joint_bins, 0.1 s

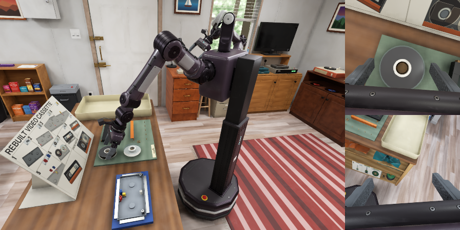R joints 130 68 -65 146 -65 32 -62, 325 -47 388, 40 59 -70, 92 -28 29, 110. L joints 5 127 -71 103 -11 -4 -20, 246 735 45, 20 44 -87, 91 -42 -1, 104. Torso joints 729. Base. Camera -420 1036 642, 56 -66 -50, -75 -66 4

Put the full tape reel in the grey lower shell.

128 128 128 128 128 128 128 255 128 128 128 128 128 128 128 148 128 128 128 128
